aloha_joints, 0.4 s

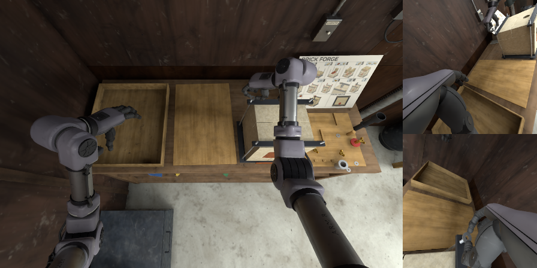R joints 42 5 69 36 -91 -55, 640 -219 291, 0 0 -100, 50 87 0, 8, tips 16 29 108, 22 59 109, 5 45 65, -12 42 57, -28 40 52. L joints 9 20 131 36 -100 -8, 451 270 361, 0 0 -100, -86 50 0, 96, tips 15 25 117, 27 -118 116, 5 -119 117, -17 -119 114, -42 -113 95. Torso joints 786. Base. Head 0 68. Camera 216 0 934, 37 0 -93, 0 -100 0
[0.154, 0.347, 2.294, 0.627, -1.749, -0.135, 1.00, 0.015, 0.025, 0.117, 0.027, -0.118, 0.116, 0.005, -0.119, 0.117, -0.017, -0.119, 0.114, -0.042, -0.113, 0.095, 0.736, 0.085, 1.200, 0.628, -1.596, -0.967, 0.09, 0.016, 0.029, 0.108, 0.022, 0.059, 0.109, 0.005, 0.045, 0.065, -0.012, 0.042, 0.057, -0.028, 0.040, 0.052, 0.786, 0.000, 0.000, 0.000, -0.001, 1.195]

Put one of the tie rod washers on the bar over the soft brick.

[0.154, 0.347, 2.294, 0.627, -1.750, -0.135, 1.00, 0.015, 0.025, 0.117, 0.028, -0.119, 0.116, 0.005, -0.120, 0.118, -0.017, -0.119, 0.114, -0.042, -0.114, 0.094, 0.734, 0.083, 1.191, 0.627, -1.586, -0.973, 0.00, 0.017, 0.033, 0.107, 0.022, 0.055, 0.107, 0.005, 0.045, 0.065, -0.012, 0.042, 0.057, -0.027, 0.039, 0.052, 0.786, 0.000, 0.000, 0.000, -0.002, 1.195]
